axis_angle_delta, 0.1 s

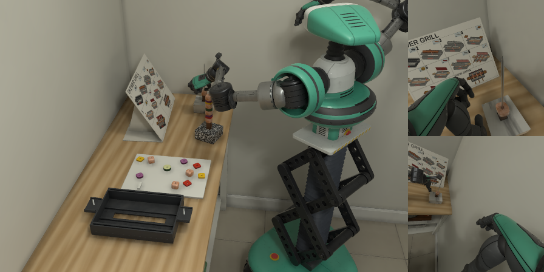R 331 -238 476, 0 0 -100, 100 0 0, 96, tips 15 -12 123, 21 106 124, 4 106 125, -13 107 122, -28 104 102. L 669 111 137, 26 -27 -93, -73 -68 -1, 24, tips 16 -20 106, 16 -74 107, 6 -44 73, -10 -39 64, -21 -39 59. Base. Camera -817 1378 1182, 63 -54 -56, -66 -75 -1

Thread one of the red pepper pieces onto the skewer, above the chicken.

right position: 0.0 0.0 0.0
left position: -0.9 4.1 3.4; rotation: -0.05 -0.07 1.00 5.6; gripper: 2.6; thumb: 0.0 0.1 0.0; index: 0.0 -0.2 0.1; middle: 0.0 0.0 0.1; ring: 0.0 0.0 0.1; little: 0.1 0.0 0.1
base: 0.0 0.0 0.0
